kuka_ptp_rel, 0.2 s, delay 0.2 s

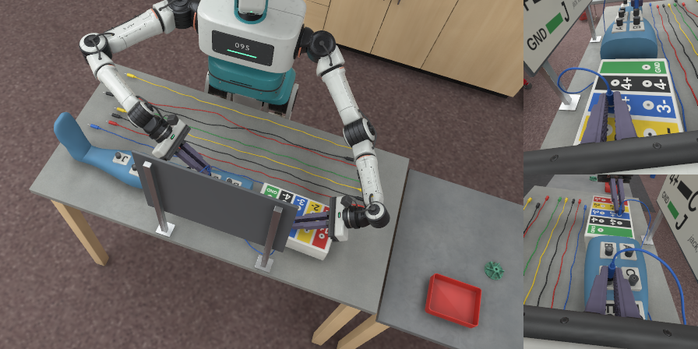R joints 85 43 -86 98 -63 45 -39, 515 -3 152, 14 79 -59, 99 -17 1, 11. L joints 58 40 -23 43 -81 101 -87, 580 315 94, 12 -84 -53, -99 -14 0, 11. Torso joints 315. Base. Camera 1198 262 1449, -48 -6 -87, -26 96 8

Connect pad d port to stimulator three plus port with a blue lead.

R: PTP_REL {A1 -0.80, A2 -0.01, A3 -0.79, A4 -0.34, A5 0.31, A6 -0.93, A7 -1.36}
R: GRIP(0.0)
L: PTP_REL {A1 0.14, A2 -0.12, A3 -0.09, A4 -0.23, A5 -0.10, A6 -0.01, A7 -0.07}
L: GRIP(0.0)
